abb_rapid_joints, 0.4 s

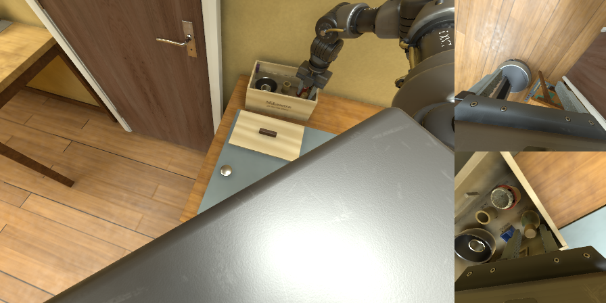R joints 83 62 -118 69 -57 8 -12, 472 -605 102, -1 0 -100, -93 -38 1, 38. L joints 125 55 -128 128 -72 10 -144, 412 371 318, 0 0 -100, 84 -54 0, 110. Torso joints 863. Base. Head -30 62. Camera 106 -32 739, 41 -23 -88, -50 -87 0
T_ROB_R: MoveAbsJ [82.9,61.6,-117.6,68.7,-57.2,8.5,-11.8], vmax, fine, tool0;
T_ROB_R: g_MoveTo 38.3;
T_ROB_L: MoveAbsJ [124.8,54.7,-127.7,127.9,-71.7,10.3,-144.4], vmax, fine, tool0;
T_ROB_L: g_MoveTo 110.0;
Set_torso [862.5];
Set_base [0.0,0.0,0.0];
Set_head [-29.9,62.0];

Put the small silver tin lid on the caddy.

T_ROB_R: MoveAbsJ [88.5,65.1,-115.1,80.1,-64.0,3.8,-6.2], vmax, fine, tool0;
T_ROB_L: MoveAbsJ [124.8,54.7,-127.7,127.9,-71.7,10.3,-144.5], vmax, fine, tool0;
